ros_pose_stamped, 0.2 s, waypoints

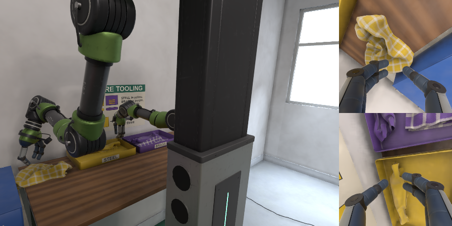R 689 -120 938, 31 0 -95, -95 6 -31, 28, tips 0 -23 145, 12 22 147, -12 22 146. L 555 349 951, 27 0 -96, -62 76 -18, 28, tips 0 23 145, 12 -22 146, -12 -22 147. Base. Camera -429 453 1344, 73 -66 -21, -66 -75 4
right_pose: {position: {x: 0.6886, y: -0.1204, z: 0.9385}, orientation: {x: -0.676, y: 0.720, z: -0.109, w: 0.116}}
right_gripper: {position: 0.0276}
right_thumb: {thumb_x: 0.0000, thumb_y: -0.0230, thumb_z: 0.1454}
right_index: {index_x: 0.0115, index_y: 0.0217, index_z: 0.1468}
right_middle: {middle_x: -0.0115, middle_y: 0.0217, middle_z: 0.1464}
left_pose: {position: {x: 0.5551, y: 0.3493, z: 0.9507}, orientation: {x: -0.342, y: 0.929, z: -0.049, w: 0.130}}
left_gripper: {position: 0.0279}
left_thumb: {thumb_x: 0.0000, thumb_y: 0.0230, thumb_z: 0.1454}
left_index: {index_x: 0.0115, index_y: -0.0218, index_z: 0.1465}
left_middle: {middle_x: -0.0115, middle_y: -0.0222, middle_z: 0.1469}
base: {forward: 0.0000, left: 0.0000, turn_left: 0.000}

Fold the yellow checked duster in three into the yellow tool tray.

right_pose: {position: {x: 0.6886, y: -0.1203, z: 0.9385}, orientation: {x: -0.676, y: 0.720, z: -0.109, w: 0.116}}
right_gripper: {position: 0.0271}
right_thumb: {thumb_x: 0.0000, thumb_y: -0.0227, thumb_z: 0.1453}
right_index: {index_x: 0.0115, index_y: 0.0216, index_z: 0.1469}
right_middle: {middle_x: -0.0115, middle_y: 0.0214, middle_z: 0.1463}
left_pose: {position: {x: 0.5572, y: 0.3527, z: 0.9428}, orientation: {x: -0.388, y: 0.913, z: -0.048, w: 0.120}}
left_gripper: {position: 0.0313}
left_thumb: {thumb_x: 0.0000, thumb_y: 0.0247, thumb_z: 0.1454}
left_index: {index_x: 0.0115, index_y: -0.0236, index_z: 0.1464}
left_middle: {middle_x: -0.0115, middle_y: -0.0239, middle_z: 0.1469}
base: {forward: 0.0000, left: -0.0001, turn_left: 0.000}
